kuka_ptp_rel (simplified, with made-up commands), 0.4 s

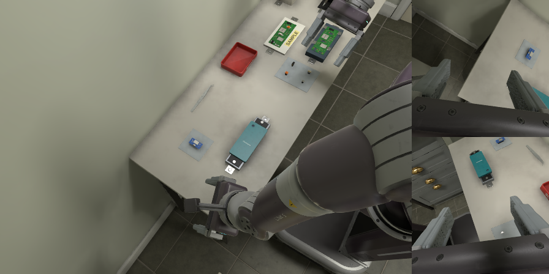R joints 27 28 19 132 75 49 7, 334 -145 194, 16 74 -66, 96 -28 -8, 94. L joints 38 -1 59 106 -56 -20 -141, 387 352 160, 51 4 -86, 28 -95 12, 94. Torso joints 769. Base. Camera 280 445 836, 27 -32 -91, -85 -53 -6

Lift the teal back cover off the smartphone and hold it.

R: PTP_REL {A1 -0.20, A2 0.93, A3 -0.45, A4 -1.05, A5 -0.54, A6 0.18, A7 1.13}
L: PTP_REL {A1 -1.13, A2 0.45, A3 0.06, A4 -0.80, A5 0.79, A6 0.72, A7 0.25}
SET_base({forward -1.9, left 1.1, turn_left 0.01})
